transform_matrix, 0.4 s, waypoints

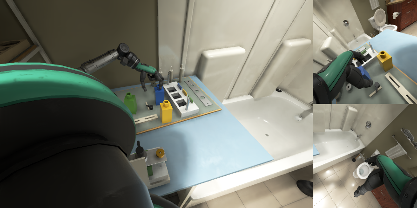R 423 -420 512, 0 0 -100, 100 0 0, 96, tips 15 -12 123, 21 106 124, 4 106 125, -13 107 122, -28 104 102. L 395 492 169, -2 -27 -96, -82 56 -14, 64, tips 15 -7 124, 24 -86 125, 7 -87 125, -10 -40 66, -22 -39 59. Base. Head 50 42. Camera 68 64 557, 46 57 -69, 76 -65 -2
right matrix: -0.001 1.000 -0.003 0.423 1.000 0.001 0.001 -0.420 0.001 -0.003 -1.000 0.512; gripper: 0.096; thumb: 0.015 -0.012 0.123; index: 0.021 0.106 0.124; middle: 0.004 0.106 0.125; ring: -0.013 0.107 0.122; little: -0.028 0.104 0.102
left matrix: -0.573 -0.819 -0.021 0.395 -0.786 0.556 -0.270 0.492 0.233 -0.139 -0.963 0.169; gripper: 0.064; thumb: 0.015 -0.007 0.124; index: 0.024 -0.086 0.125; middle: 0.007 -0.087 0.125; ring: -0.010 -0.040 0.066; little: -0.022 -0.039 0.059
base: 0.000 0.000 0.000
head: 0.866 0.735

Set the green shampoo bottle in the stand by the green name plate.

right matrix: -0.001 1.000 -0.002 0.423 1.000 0.001 0.001 -0.420 0.001 -0.002 -1.000 0.512
left matrix: -0.663 -0.748 -0.023 0.316 -0.717 0.644 -0.267 0.544 0.215 -0.161 -0.963 0.189; thumb: 0.015 -0.008 0.124; little: -0.021 -0.039 0.059
head: 0.864 0.733
